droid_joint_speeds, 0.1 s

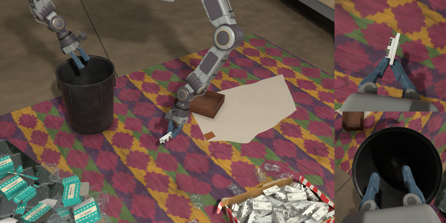R joints 104 19 -11 128 -32 6 -130, 195 -187 310, -8 50 -86, 99 16 0, 50. L joints 34 41 67 77 -3 24 76, 248 218 95, 31 -18 -93, -51 -86 0, 4. Torso joints 13. Base. Camera 1334 553 1090, -75 -25 -61, -33 94 2

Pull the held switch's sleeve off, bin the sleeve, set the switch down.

[0.34, -0.04, -0.12, 0.27, 0.01, -0.06, 0.00, 0.31, -0.27, -0.53, 0.00, -1.06, -0.10, -0.48, 0.11, 1.00, 0.000, 0.000, 0.000, 0.00]
